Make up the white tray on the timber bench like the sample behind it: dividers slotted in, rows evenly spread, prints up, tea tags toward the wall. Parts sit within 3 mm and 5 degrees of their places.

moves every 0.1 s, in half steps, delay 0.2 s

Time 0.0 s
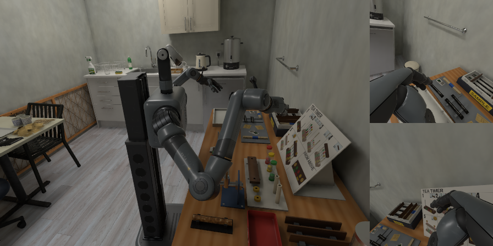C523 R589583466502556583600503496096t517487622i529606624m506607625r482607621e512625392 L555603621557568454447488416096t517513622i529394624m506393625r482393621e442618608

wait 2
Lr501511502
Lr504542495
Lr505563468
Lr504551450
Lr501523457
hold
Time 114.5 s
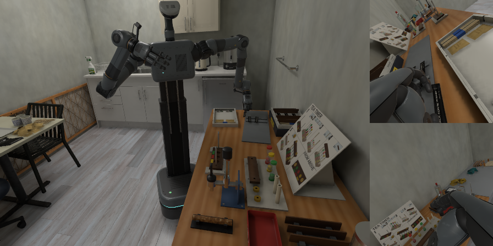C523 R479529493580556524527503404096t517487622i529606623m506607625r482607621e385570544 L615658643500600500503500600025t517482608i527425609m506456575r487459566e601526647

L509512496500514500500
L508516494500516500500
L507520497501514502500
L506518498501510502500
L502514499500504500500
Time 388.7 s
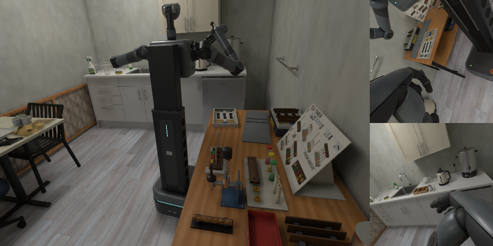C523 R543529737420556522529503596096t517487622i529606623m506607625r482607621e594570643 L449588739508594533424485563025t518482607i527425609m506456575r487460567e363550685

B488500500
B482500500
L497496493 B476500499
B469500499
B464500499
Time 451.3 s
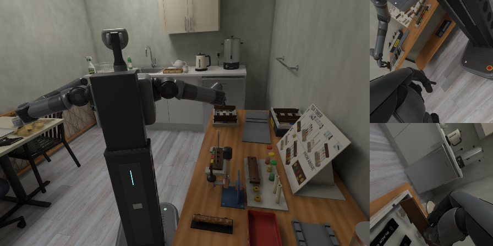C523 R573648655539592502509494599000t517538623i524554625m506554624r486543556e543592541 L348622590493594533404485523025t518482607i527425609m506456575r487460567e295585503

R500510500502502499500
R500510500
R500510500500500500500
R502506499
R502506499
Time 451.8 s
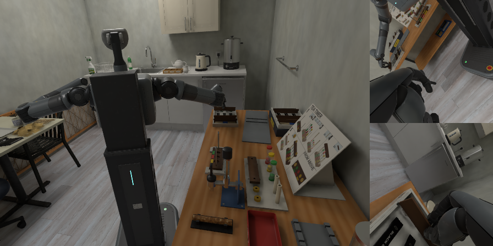C523 R573651655539592502509493599000t517538623i524554625m506554624r486543556e542594541 L348622590493594533404485523025t518482607i527425609m506456575r487460567e295585503

R502508499499500498500t504524490i499483493
R500510500500500496500
R497512499500500496500
R497516499499500494500
R498518501
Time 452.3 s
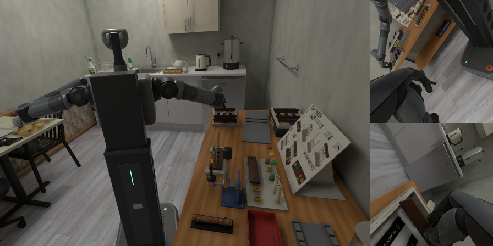C523 R573653654541591502509493599000t516538623i524554625m506554624r486543556e541595541 L348622590493594533404485523025t518482607i527425609m506456575r487460567e295585503

R500516500498500496500
hold
hold
hold
Rt503518493i499487494m500493497
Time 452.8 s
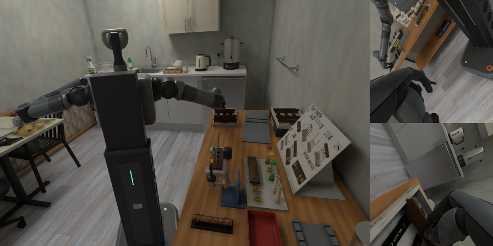C523 R573656655544590502509494599000t516538623i524554625m506554624r486543556e540597542 L348622590493594533404485523025t518482607i527425609m506456575r487460567e295585503

Rt501506498i500496498m500498499
Rt500499500i500501500m500501500
Rt500499500i500501500m500501500
Rt500499500i500502500m500502500
Rt500498500i500502500m500502500
Rt500495500i501507500m500506500r500499502
Rt501489500i501512500m500511500r500499505
Rt501485500i501515500m500515500r500499505
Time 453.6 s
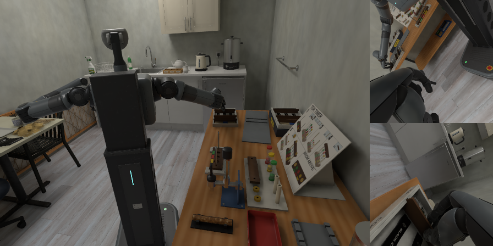C523 R573656654544590502509494599006t516535624i524557625m506557625r486543556e540597542 L348622590493594533404485523025t518482607i527425609m506456575r487460567e295585503

Rt500487500i501513500m500513500r500499505
Rr500499505
Rt500497500r500499504
Rr500499503
hold
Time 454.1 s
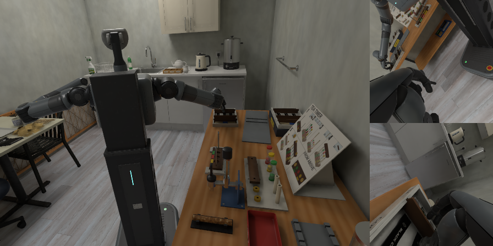C523 R573656654544590502509494599039t516519624i526575625m506574625r487541564e540597542 L348622590493594533404485523025t518482607i527425609m506456575r487460567e295585503

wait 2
R500498500
R500486500
R500466500
R499440498
R497420497
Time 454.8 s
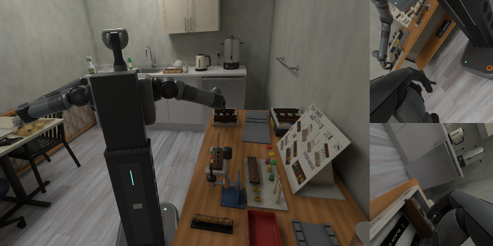C523 R573653655544590502509494599040t517518624i526575625m506575625r487540566e541596541 L348622590493594533404485523025t518482607i527425609m506456575r487460567e295585503

R482412494503498501500
R466412491505498502500
R445426484507496506500
R428442479509494507500
R417454474512494508500
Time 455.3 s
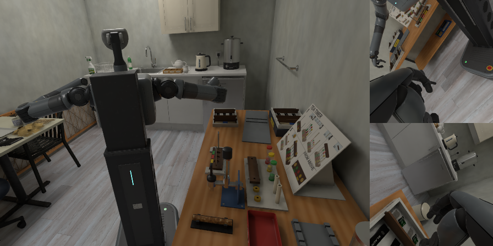C523 R566631653542591506507490599040t517518624i526575625m506575625r487540566e546585536 L348622590493594533404485523025t518482607i527425609m506456575r487460567e295585503

R415458475512494508500
R414462476510494509500
R414462476512494508500
R415462475512494508500e500510474
R420462475510494509500e498508481
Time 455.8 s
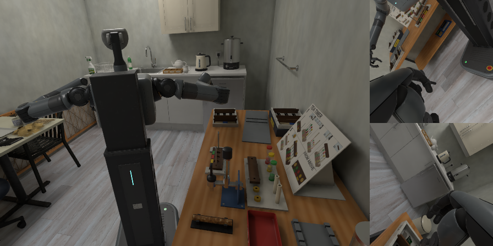C523 R540619646534592520502478598040t517518624i526575625m506575625r487540566e547586526 L348622590493594533404485523025t518482607i527425609m506456575r487460567e295585503

R433470481508496508500e498508490
R452480486506498504500e499508492
R475490493503498503500
hold
R500500500
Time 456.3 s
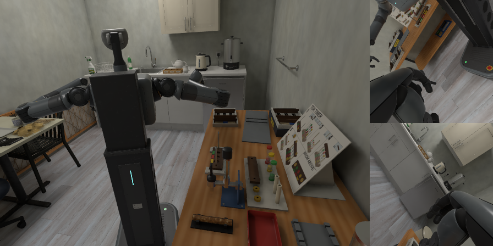C523 R527613643529592527501472596040t517518624i526575625m506575625r487540566e546588523 L348622590493594533404485523025t518482607i527425609m506456575r487460567e295585503

hold
hold
hold
hold
hold
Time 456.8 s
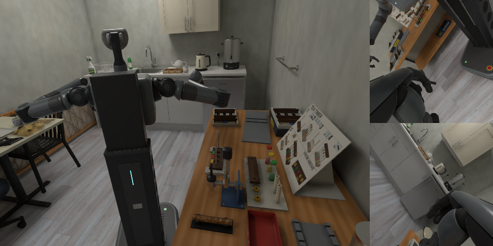C523 R527613643529592527500472596040t517518624i526575625m506575625r487540566e546588523 L348622590493594533404485523025t518482607i527425609m506456575r487460567e295585503

hold
hold
hold
hold
hold
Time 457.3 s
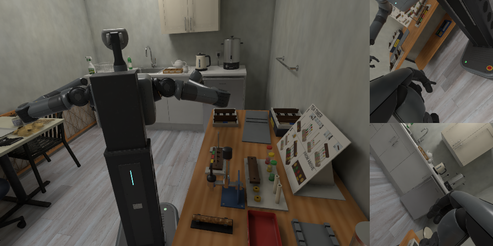C523 R527613643529592527500472596040t517518624i526575625m506575625r487540566e546588523 L348622590493594533404485523025t518482607i527425609m506456575r487460567e295585503

done
